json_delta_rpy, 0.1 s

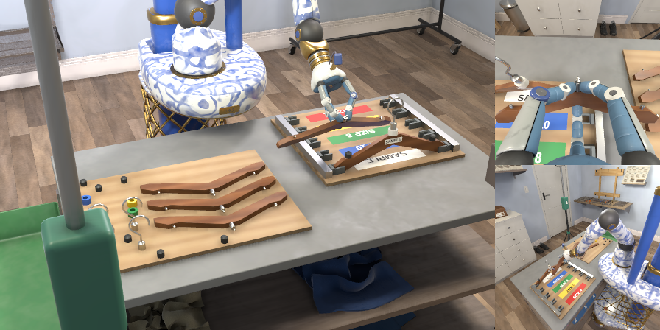R 489 249 145, 80 2 -60, -27 -88 -40, 23, tips 0 -11 146, 10 6 146, -30 17 146. Base. Camera 1868 -476 921, -82 28 -51, 33 94 -2

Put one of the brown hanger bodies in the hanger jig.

{"arm": {"position": {"x": -2.7, "y": 16.8, "z": 1.6}, "rotation": {"roll": 0.1, "pitch": -3.9, "yaw": -0.2}, "grip": 0.06}}
